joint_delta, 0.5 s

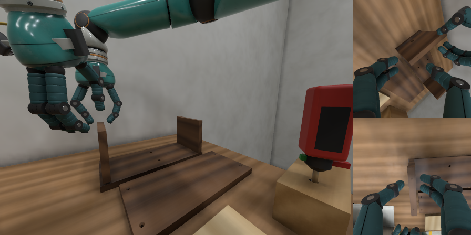R joints 133 43 -102 76 117 -78 145, 573 -60 156, -1 0 -100, -1 -100 0, 30, tips 0 -24 146, 12 24 147, -12 23 147. L joints 147 47 -105 119 -92 51 70, 459 -40 180, 37 -25 -89, 73 -52 45, 54, tips 0 36 146, 12 -35 147, -12 -35 147. Torso joints 397. Base. Camera 174 -52 204, 82 -56 -14, -57 -83 0

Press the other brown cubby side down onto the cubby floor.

R449476473511466562515501t500500500i500500500m500500500 L473487491494484490501499t500499500i500500500m500500500 B500500500
